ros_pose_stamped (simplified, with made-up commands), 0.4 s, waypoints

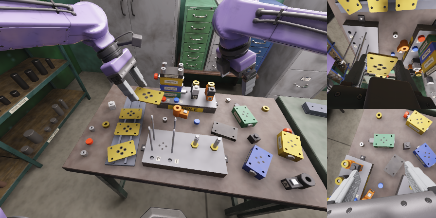R 513 -198 245, 20 -41 -89, -90 -44 0, 94. L 471 119 218, -9 -45 -89, 98 -20 0, 62. Base. Camera 129 6 515, 67 5 -74, 8 -100 0
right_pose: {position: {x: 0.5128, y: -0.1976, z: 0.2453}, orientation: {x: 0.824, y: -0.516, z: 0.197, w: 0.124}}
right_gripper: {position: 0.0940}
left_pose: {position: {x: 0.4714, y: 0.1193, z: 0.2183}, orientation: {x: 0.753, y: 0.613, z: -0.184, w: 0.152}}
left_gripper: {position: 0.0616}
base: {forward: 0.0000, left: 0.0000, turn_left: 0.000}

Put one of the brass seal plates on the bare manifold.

right_pose: {position: {x: 0.5126, y: -0.1975, z: 0.2455}, orientation: {x: 0.824, y: -0.516, z: 0.198, w: 0.124}}
left_pose: {position: {x: 0.3806, y: 0.0701, z: 0.2235}, orientation: {x: 0.712, y: 0.660, z: -0.176, w: 0.165}}
left_gripper: {position: 0.0512}
